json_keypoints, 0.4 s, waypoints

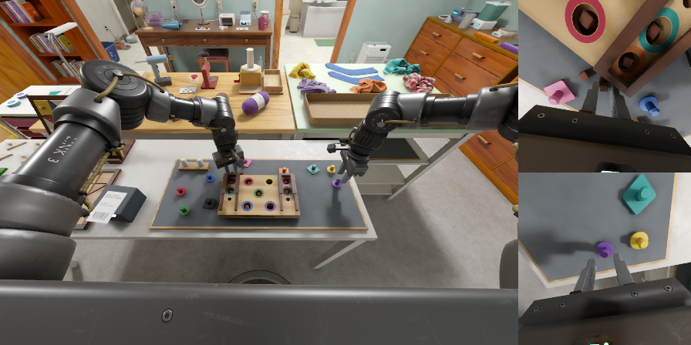R 521 -317 78, 0 0 -100, 100 1 0, 32. L 571 126 34, 0 0 -100, -46 89 0, 22. Base. Head 1 53. Camera 124 1 623, 60 1 -80, 2 -100 0
{"right": {"points": [521.4, -316.3, 198.1, 495.1, -316.8, 78.1, 547.6, -316.3, 78.1]}, "left": {"points": [571.0, 125.5, 153.7, 561.3, 144.0, 33.7, 580.4, 107.1, 33.7]}, "base": [0.0, 0.0, 0.000], "head": [0.015, 0.926]}

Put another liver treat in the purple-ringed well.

{"right": {"points": [521.5, -316.4, 197.8, 495.2, -316.9, 77.8, 547.7, -316.5, 77.8]}, "left": {"points": [570.8, 125.0, 153.5, 563.7, 138.6, 33.6, 577.8, 111.5, 33.5]}}
